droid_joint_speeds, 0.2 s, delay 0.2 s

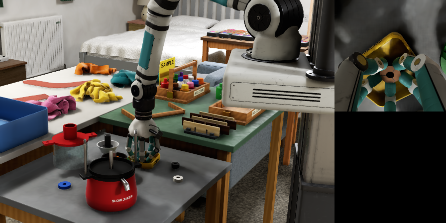R joints 36 70 95 0 15 -27, 458 -283 21, 0 0 -100, 99 -15 0, 26, tips 0 -20 146, 19 -6 146, 12 17 146, -13 18 147, -20 -6 147. Torso joints 839. Base. Camera 100 1291 712, 16 -94 -31, -98 -18 3

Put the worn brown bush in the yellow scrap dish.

[0.00, 0.00, 0.00, 0.00, 0.00, 0.00, 0.82, 0.000, -0.005, 0.001, 0.000, 0.000, 0.000, 0.000, 0.000, 0.000, -0.001, 0.006, -0.002, 0.000, 0.000, 0.000, 0.000, 0.000, 0.000, 0.00]
